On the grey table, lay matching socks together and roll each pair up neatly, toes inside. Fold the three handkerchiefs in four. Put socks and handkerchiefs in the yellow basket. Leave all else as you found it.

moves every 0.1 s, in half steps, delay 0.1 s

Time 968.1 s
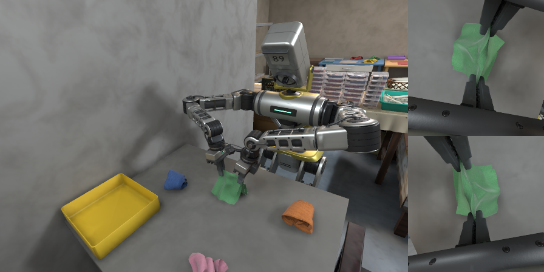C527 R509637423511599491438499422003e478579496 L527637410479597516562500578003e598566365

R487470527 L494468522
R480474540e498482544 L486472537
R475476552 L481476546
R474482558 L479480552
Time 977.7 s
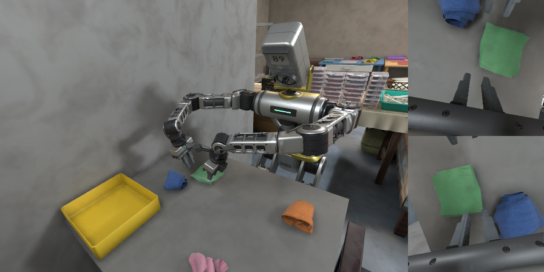C527 R473636444525597507440521423022e477579511 L497638422478592532561488578022e577577380

R493480489492500503500 L514484475e520486482
R493482487492500503500 L515484473498500502500
R493482485492500501500 L515486471496500502500
R493482485492500501500 L517486472
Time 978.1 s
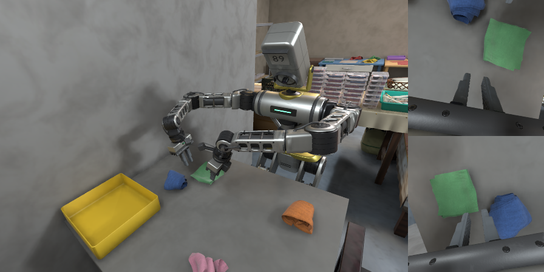C527 R472631442522598500439514422022e477578512 L501634416477593529562491578022e581574376

R494484483492500503500 L517486472498500500500
R492486483492500503500 L519488470496500502500
R492486481492500503500 L519488470
R492486481492500503500 L519490470496500502500
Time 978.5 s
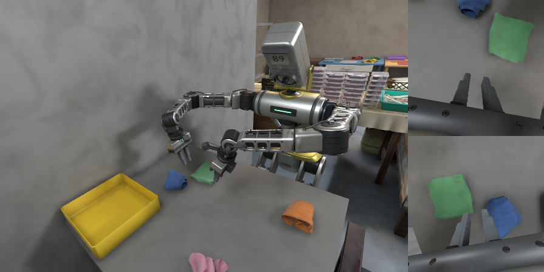C527 R470628438521598494438508422022e477577511 L505631410476593527562493578022e586572372

R490488481490500503500 L519490468
R490488481490500503500 L521492468
R490490481492500503500e500492496 L521492466498500502500
R490492477492500503500 L524494464496500502500
